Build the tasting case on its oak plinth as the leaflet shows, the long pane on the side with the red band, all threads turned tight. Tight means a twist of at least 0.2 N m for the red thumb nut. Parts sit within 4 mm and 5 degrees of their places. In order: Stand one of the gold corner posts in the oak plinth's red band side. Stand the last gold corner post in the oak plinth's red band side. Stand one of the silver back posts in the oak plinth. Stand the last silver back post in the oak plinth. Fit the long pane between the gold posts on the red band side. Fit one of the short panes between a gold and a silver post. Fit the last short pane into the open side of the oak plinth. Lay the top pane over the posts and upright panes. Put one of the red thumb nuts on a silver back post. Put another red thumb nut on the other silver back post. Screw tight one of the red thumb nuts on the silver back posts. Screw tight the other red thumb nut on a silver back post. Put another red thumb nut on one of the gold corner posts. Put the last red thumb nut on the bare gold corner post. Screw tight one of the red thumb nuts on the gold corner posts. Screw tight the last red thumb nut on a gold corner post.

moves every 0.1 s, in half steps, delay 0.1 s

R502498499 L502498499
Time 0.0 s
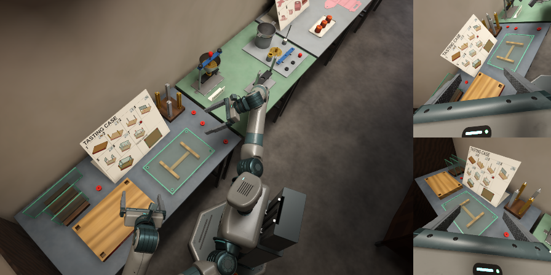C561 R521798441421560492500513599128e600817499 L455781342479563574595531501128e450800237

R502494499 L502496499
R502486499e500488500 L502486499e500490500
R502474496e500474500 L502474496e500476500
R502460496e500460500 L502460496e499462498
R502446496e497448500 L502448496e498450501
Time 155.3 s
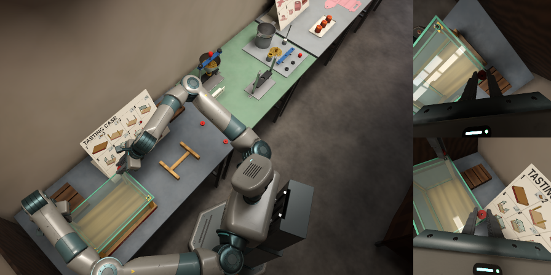C561 R421807379445583491483500599026e502755458 L374812322500600500403500474026e438764269

R502518499
hold
R503502500
hold
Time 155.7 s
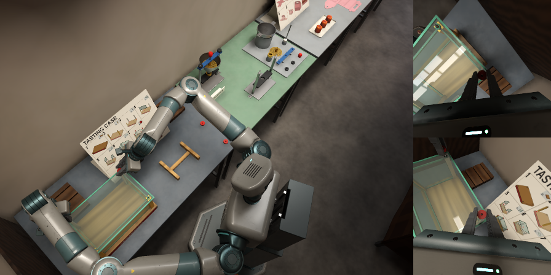C561 R421810378445583490482500598026e501757458 L374812322500600500403500474026e438763269

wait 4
R504498502 L504498502
R505498503 L504498505
hold
hold
hold
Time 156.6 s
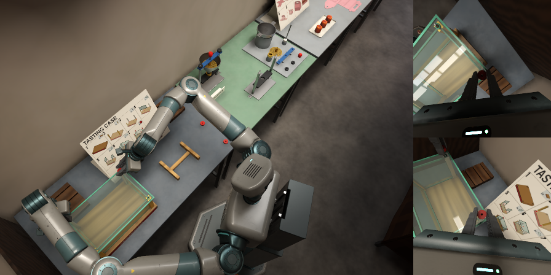C561 R421810378445583490482500598026e501758458 L374812323500600500403500474026e438764269

hold
R503500503
R503504503 L503502500
R502508506 L501508502
R504512505 L501510502
R503512503 L503512500
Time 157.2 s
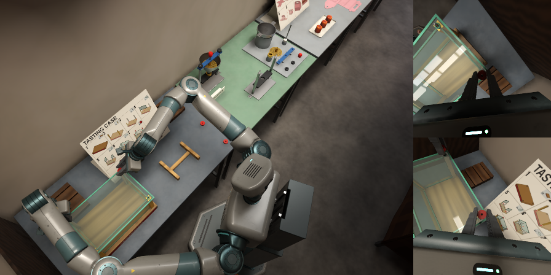C561 R421811379445583490482500598026e501758459 L374813323500600500403500474026e438764269

R503512500 L503510500
R503510500 L503508500
hold
hold
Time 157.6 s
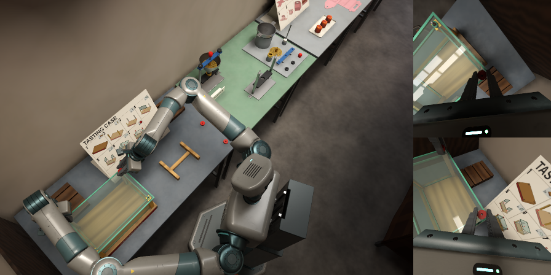C561 R421813379445583490482500598026e501760459 L374815323500600500403500474026e438765269

hold
hold
R504500502502500499514
R504500502504496483500
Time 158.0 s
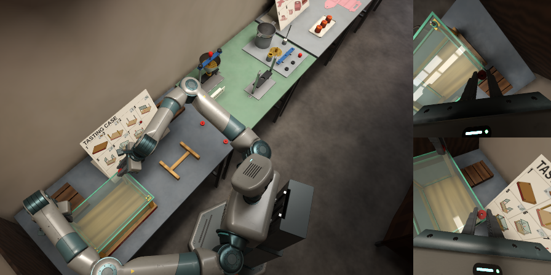C561 R421814379445583490482500598026e501760459 L374815323500600500403500474026e438765269

R506498501507492468500
R507496499510488455500
R509498498510488453500
R510500500512488451500
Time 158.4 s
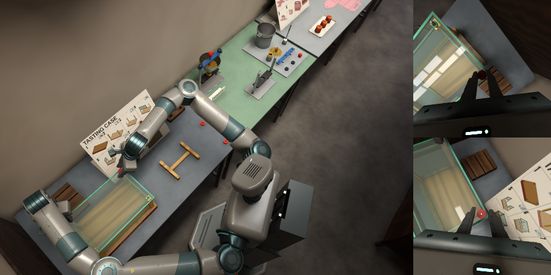C561 R421814379461592491478500597040e498758455 L374815323500600500403500474026e438765269

R511504501513488453500
R511506501515488452500
R513508503514488454500e454502413
R510504502510492468500
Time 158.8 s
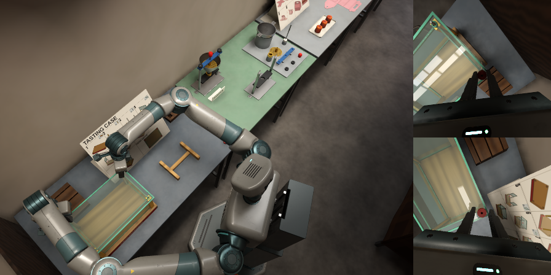C561 R423815379490599497471500596040e491757443 L374815323500600500403500474026e438765269

R507502502506502485460 L506498501500506500500
R504498502502544496500 L504498502500544500500
R503498503500590500500e501490492 L504498502500590500500
R503498503500624500500 L504498502500624500500
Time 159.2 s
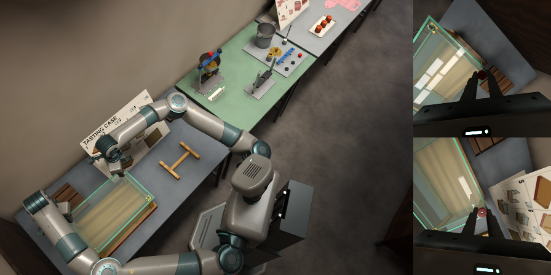C561 R423815379500600500480500598026e487757435 L374815323500600500401500487026e438765268

R503498503500638500500e505478491 L503498500500636500500
R504498502500640500500 L503498500500640500500
R504498502503642500500e504474486 L503498500500640500500
R504498502502642499500 L504498502500642500500
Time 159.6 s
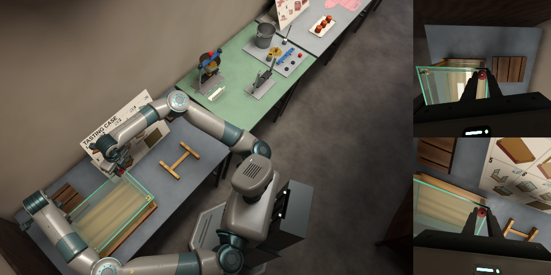C561 R423815379500600499556501583026e489753435 L374815323500600500421500561026e437766269

R504498502502642499500e504474483 L504498502501642502500
R504498502502640499500 L504498502501642502500
R504498502502640499500e508472481 L504498502500640500500
R504498502500640500500 L504496502500640500500
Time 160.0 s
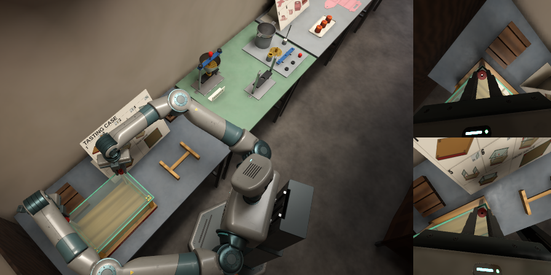C561 R423815379500600500599500515026e490749433 L374815323500600500491500600026e437767269

R504498502500642500500e506472479 L504496502500640500500
R504498502500642500500 L504496502500642500500
R504498502500642500500e505472475 L504496502500642500500
R504498502500642500500 L504496502500640500500
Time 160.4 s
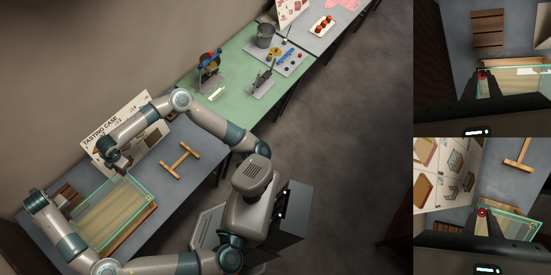C561 R423815379500600500578500437026e492743431 L374815323500600500567500574026e437768269

R504498502500640500500e506470472 L504496502500640500500
R504498502500640500500 L504496502500640500500
R504498502500640500500e507470468 L504496502500642500500
R504498502500642500500 L504496502500642500500
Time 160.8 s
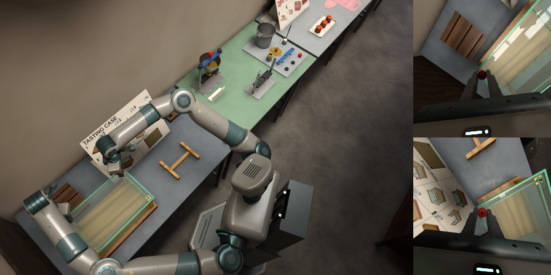C561 R423815379500600500507500400026e494737427 L374815323500600500600500501026e437768269

R504498502500642500500e508470462 L504496502500642500500
R504498502500642500500 L504496502500640500500
R504498502500640500500e508468457 L504496502500640500500
R504498502500640500500 L504496502500640500500
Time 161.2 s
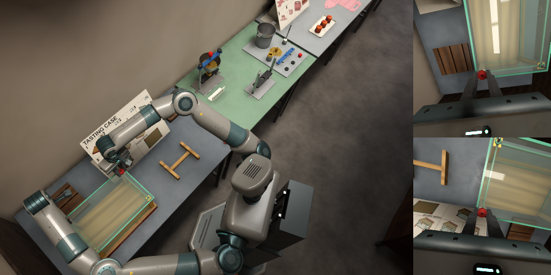C561 R423815379500600500431500428026e496731422 L374815323500600500569500427026e437769269

R504498502500640500500e508472450 L504496502500640500500
R503498503500638500500e504482461 L504496502500638500500
R504498502500630500500e501490470 L504496502500630500500
R503498503500596500500 L504496502500596500500
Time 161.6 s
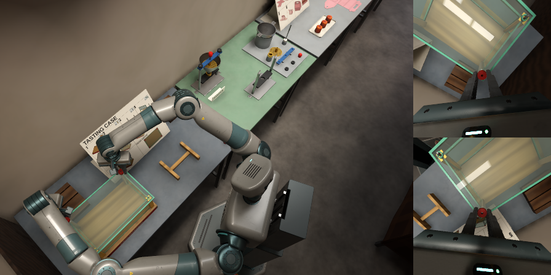C561 R423815379500600500400500501026e499725415 L374815323500600500494500400026e436770269

R504498502500554500500 L504496502500554500500
hold
hold
hold
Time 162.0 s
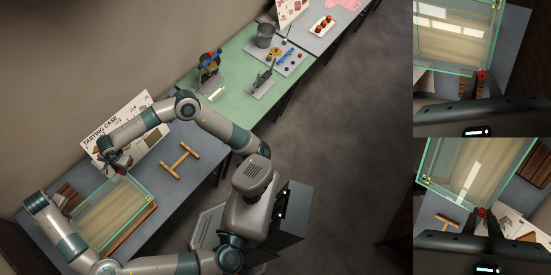C561 R423815379500600500406500533026e499724413 L374815323500600500462500407026e436770269

R504498502502456499510e477542542 L503496500500454500510
R504498502502412499508e464574576 L503496500500408500508
R503498503500378500500 L504496502500372500500
R499498506500370500500 L503498503500362500500
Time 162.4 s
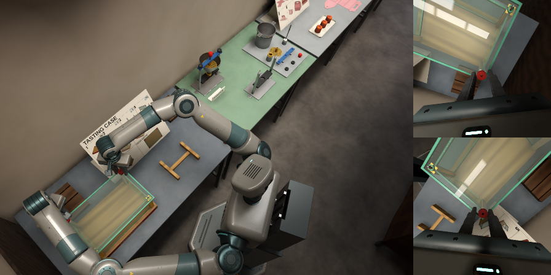C561 R424815379500600500400500504034e497728419 L374815323500600500492500400033e436770269

R501498502500368500500 L504498502500358500500
R504496499500366500500e482544525 L503498497500358500500
R504496499500366500500 L504498499500356500500
R503498503500366500500e486538517 L504498502500358500500
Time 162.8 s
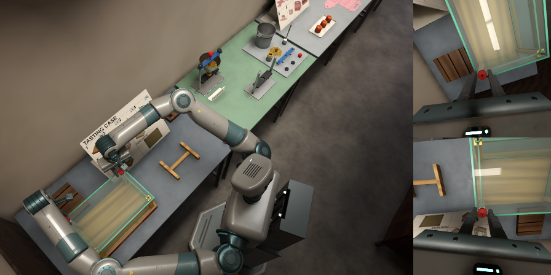C561 R423815379500600500426500433034e493738427 L374815323500600500568500427034e436769269

R503500503500366500500 L504496502500358500500e500494510
R503500503500366500500 L504498502501358502500
R503498500500366500500e485538513 L503496500501358502500
R503498500500366500500 L504496499501358502500
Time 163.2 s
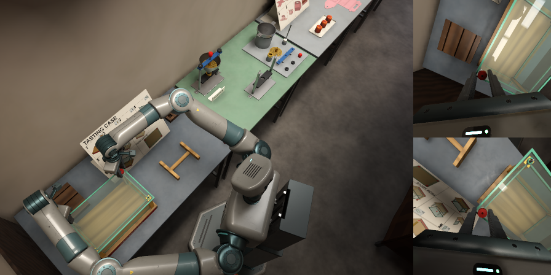C561 R423815380500600500496500400034e492743431 L374815323500600500600500501034e437768269

R503498500500366500500e487532506 L503496500500358500500
R503498500500366500500 L504498502500356500500
R504498502500366500500 L504498502500356500500
R504498502500368500500e488530505 L504498502500358500500
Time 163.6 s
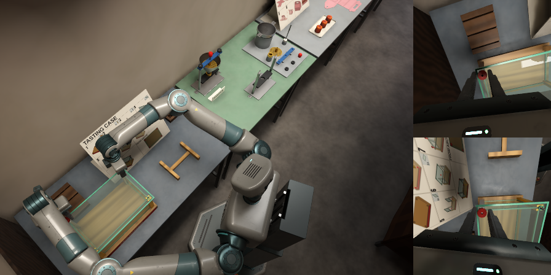C561 R423815379500600500568500426034e490748433 L374815323500600500566500575034e437768269

R504498502500368500500 L503498500500360500500
R503498500500370500500e493514498 L504498502500362500500
R503498500500370500500 L504496502500362500500
R503500500500368500500e493514498 L504496502500360500500
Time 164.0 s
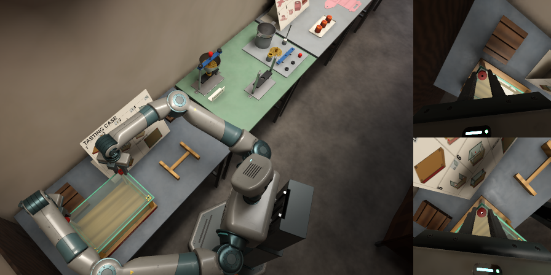C561 R423815379500600500600500494034e489753434 L374815323500600500490500600034e437767269

R503500500500366500500 L503498500500358500500
R503498503500366500500 L503498500500358500500
R503498503500366500500e491528502 L503498500500358500500
R504498502498366501500 L504498502500358500500
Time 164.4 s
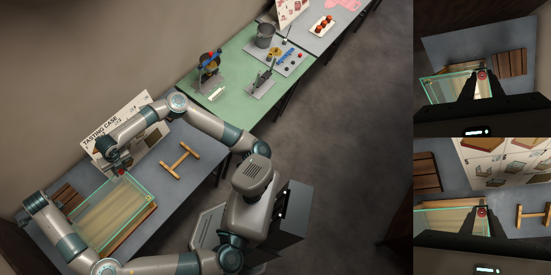C561 R423815379501600500575499566034e488755435 L374815323500600500420500560034e437767269

R504498502498366501500 L504498502500358500500e500490510
R503498500500372500500 L506496501500362500500
R503500500500406500500 L504496502500398500500
R503500500500454500466e496508495 L503498500500448500466
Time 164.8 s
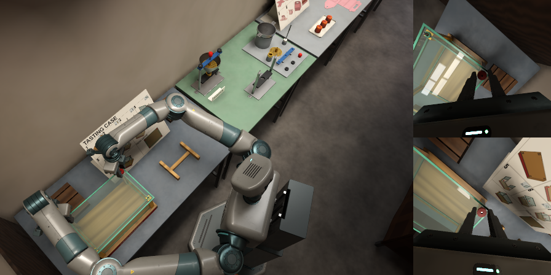C561 R423815380500600500508500600034e487759436 L374815323500600500401500483034e438765268

R503500500500524500500 L503500500500522500500
R503500503500584500500 L504498502500584500500
R501500502501622502500e503484495 L504498502498624501500
R503500503501638502500 L504498502498638501500
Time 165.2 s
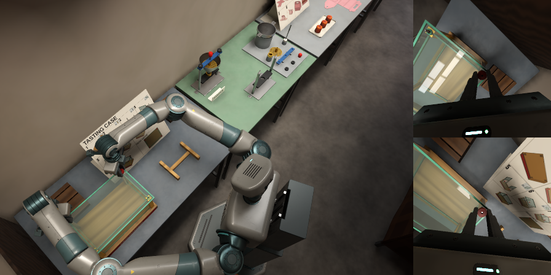C561 R423815379500600500523500597026e486760435 L374815323500600501400500497025e438765268

R504500502501642502500e505476493 L504498502498642501500
R504500502500642500500 L503498500500642500500
R504500502500642500500e505478491 L503498500500644500500
R503500503500644500500 L503498500500644500500
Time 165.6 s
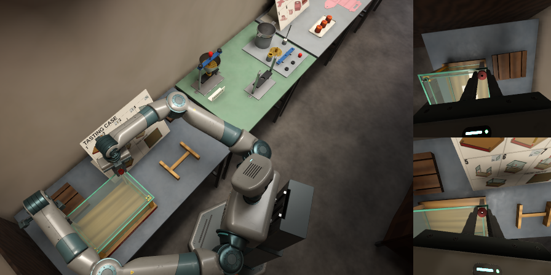C561 R423816379500600500587500549026e488756435 L374815323500600500430500571025e437766268

R503500503500644500500e505476488 L504498502498644501500
R503500503500644500500 L504498502498642501500
R504500502500642500500e504474486 L504498502498642501500
R504500502500642500500 L503498500500642500500
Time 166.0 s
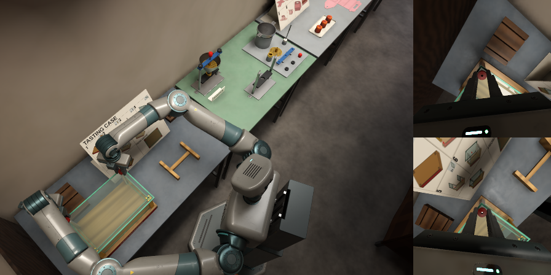C561 R423816379500600500595500468026e489751434 L374815323500600500506500600025e437767269

R504500502502642499500e506474482 L503498500500644500500
R504500502502644499500 L503498500500644500500
R504500502502644499500e505472478 L504498502500644500500
R504500502500644500500 L504498502500642500500
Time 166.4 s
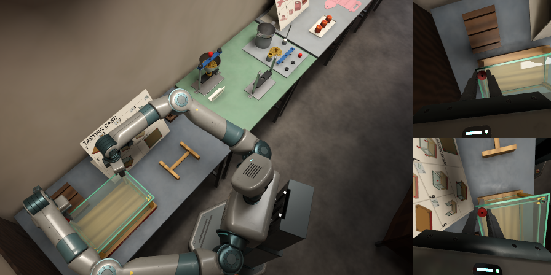C561 R423816379500600500540500408026e491746432 L374815323500600500578500562025e437768269

R504500502500642500500e508470478 L503498503500642500500
R504500502500642500500 L504498502500644500500
R503500500500642500500e507470471 L504498502500644500500
R503500500500644500500 L504498502500644500500
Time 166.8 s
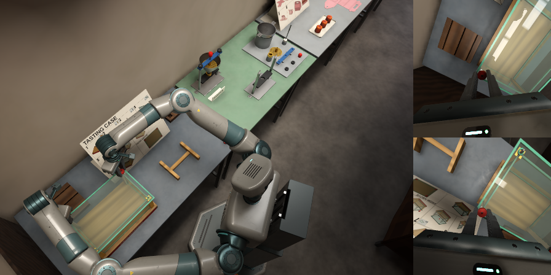C561 R423816379500600500459500409026e493740429 L374815323500600500599500483025e437768269

R504500502502644499500e508468465 L504498502500642500500
R504500502500644500500 L504498502500642500500
R504500502500642500500 L504498502500642500500
R504498502502642499500e507472461 L504498502499644498500
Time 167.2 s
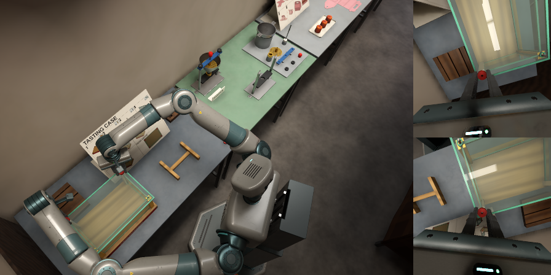C561 R423816379500600499404500470026e495734425 L374815323499600500554501416025e437769268

R504498502502642499500 L504498502499644498500
R504498502502638499500e507472452 L504496502499638498500
R504498502500600500500 L503496500500602500500
R504498502500556500500
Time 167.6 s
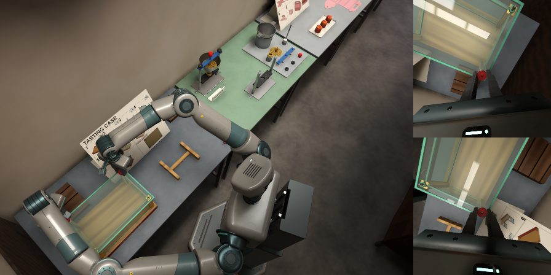C561 R423816379500600500413500549026e497728419 L374815323500600500475500403025e436770269

L503496500500520500500
hold
L504496502
hold
hold
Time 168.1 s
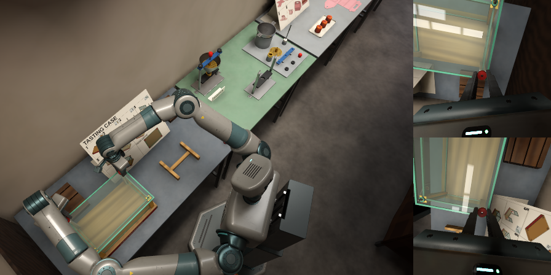C561 R423816379500600500422500562026e498727417 L374815323500600500460500408025e436770269

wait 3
R503498500500454500510e483532527 L504496502500454500510
R503498500500406500509e474556550 L504496502500408500509
R503500503500370500500 L504496502500370500500
R501500504500360500500 L503498503500360500500
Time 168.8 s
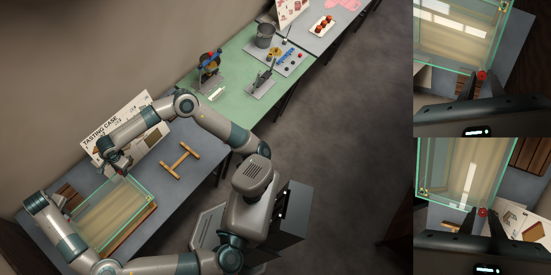C561 R424816379500600500410500544035e497730420 L374815323500600500481500402035e436770269

R501498502500358500500 L504498502500358500500
R504498499500358500500 L504496499500356500500
R503498500500358500500e482544522 L504496499500356500500
R504498502500358500500 L503498500500356500500
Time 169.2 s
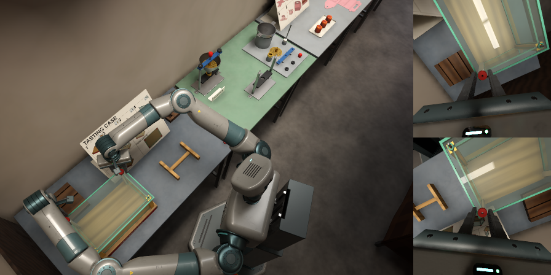C561 R423816379500600500407500463035e493739428 L374815323500600500559500419034e436769269

R503498500500358500500 L504498502500358500500e501494507
R503498500500358500500 L504498502500358500500
R504498502500358500500e485538510 L504496502501358502500
R504498502500358500500 L503496500501358502500
